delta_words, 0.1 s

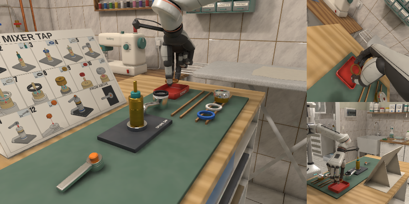R 69 220 848, 0 100 0, 31 0 95, 45, tips 21 32 176, 34 98 178, 9 99 178, -14 61 79, -31 59 72. Camera 296, -1 35 94, 100 2 0

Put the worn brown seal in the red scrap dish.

R down 7 ccw 1 close 15t501510498i499494498m500497499r500500500l501500500
